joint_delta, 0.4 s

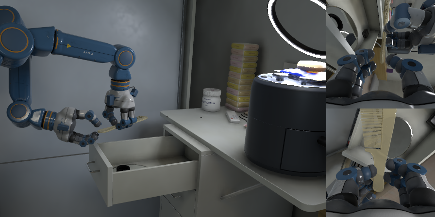R joints -34 69 -47 47 26 79 65, 610 -12 195, -2 5 -100, 50 -87 -5, 13, tips 0 -18 108, 16 18 110, -15 17 109. L joints -4 49 16 132 6 -73 147, 525 -26 185, 93 -30 -21, 20 -7 98, 20, tips 0 22 116, 15 -21 117, -15 -20 117. Torso joints 15. Camera 314 -992 516, 41 88 -25, 91 -41 5

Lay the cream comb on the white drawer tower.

R500500500500500500500487t500508494i499494497m500495497 L500513501446501542492501t500500500i500499500m500500500
